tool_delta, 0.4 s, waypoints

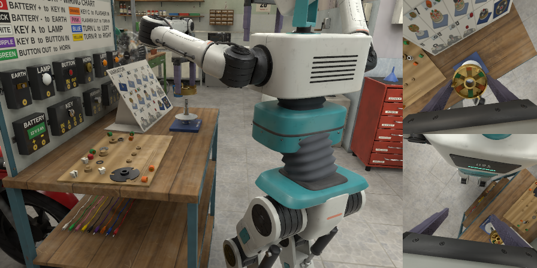R 230 42 1139, 0 100 0, -91 0 -42, 128. L -67 263 1247, 0 100 0, 53 0 85, 97. Base. Camera 1264, 0 36 93, 100 -1 0

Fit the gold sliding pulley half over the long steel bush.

R500500500500500500500 L500506543499500500490 B500500500
